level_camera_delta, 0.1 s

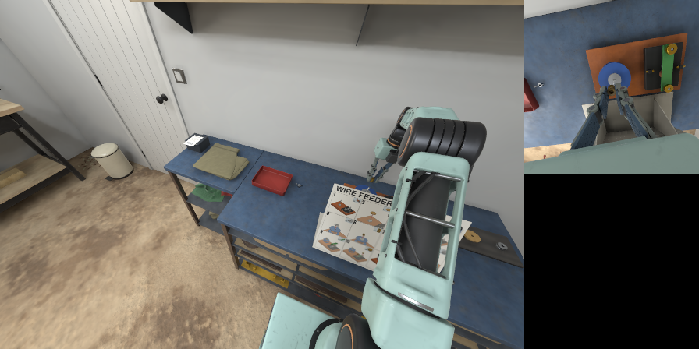R 494 560 537, 0 100 1, 95 0 -30, 17. Base. Camera 1544, 0 71 70, 100 0 0

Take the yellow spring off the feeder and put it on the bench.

R474525522499454500483 B500500500
